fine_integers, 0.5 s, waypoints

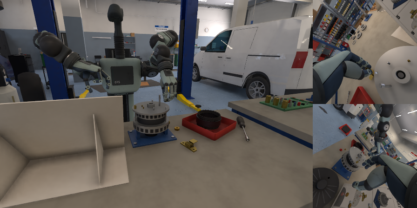R 551 -140 242, 3 21 -98, 11 97 22, 53, tips 13 7 104, 20 72 105, 6 72 106, -8 34 55. L 621 115 195, 0 -1 -100, -100 1 0, 2, tips 13 -31 105, 18 -45 106, 3 -46 105, -11 -39 102. Base. Camera 1192 -116 384, -90 30 -33, 31 95 1
55112,-14004,24173,1832,30989,3388,5308,1278,661,10435,1991,7229,10543,553,7228,10559,-828,3388,5518,62079,11479,19509,22001,-22333,175,170,1284,-3143,10456,1842,-4497,10594,314,-4648,10509,-1073,-3922,10250,0,0,0

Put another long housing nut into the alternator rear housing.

55117,-14005,24165,1832,30992,3378,5349,1283,681,10428,1990,7273,10542,514,7243,10514,-878,3363,5455,61895,11551,18097,21999,-22336,168,0,1427,-3966,10215,1698,-3969,10377,352,-4287,10350,-1073,-3915,10250,-12,-2,2
